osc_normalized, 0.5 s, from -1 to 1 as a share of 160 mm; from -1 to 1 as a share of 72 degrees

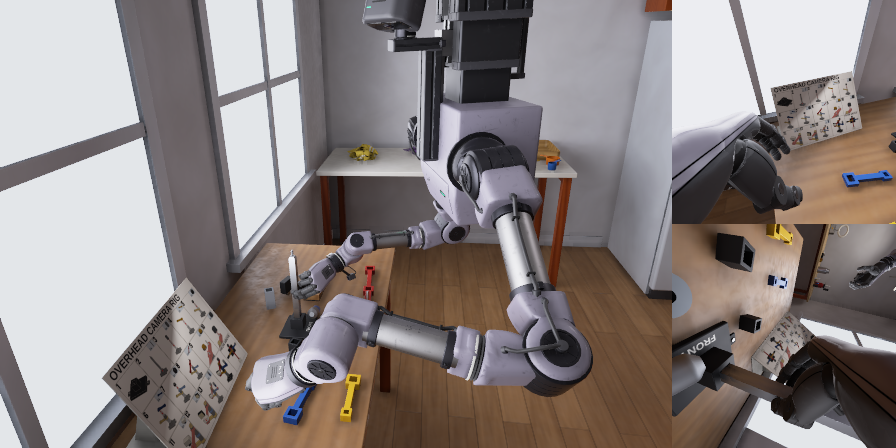R 441 -260 142, 87 -22 -44, 24 97 -2, 14, tips 15 32 124, 22 61 125, 5 61 125, -12 43 56, -28 40 50. L 460 351 298, -8 -46 -88, -98 18 0, 45, tips 15 -17 125, 23 -77 125, 5 -77 125, -11 -40 66, -27 -38 60. Base. Camera 393 1040 897, -6 -92 -38, -100 8 -5

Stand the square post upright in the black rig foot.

[0.001, 0.000, -0.064, 0.000, 0.000, 0.000, 0.99, 0.000, 0.000, 0.000, 0.000, 0.000, 0.000, 0.000, 0.000, 0.000, 0.000, 0.000, 0.000, 0.000, 0.000, 0.000, 0.000, 0.000, 0.000, 0.000, 0.000, 0.000, 0.06, 0.000, 0.000, 0.000, 0.000, 0.000, 0.000, 0.000, 0.000, 0.000, 0.000, 0.000, 0.000, 0.000, 0.000, 0.000, 0.000, 0.000, 0.000]
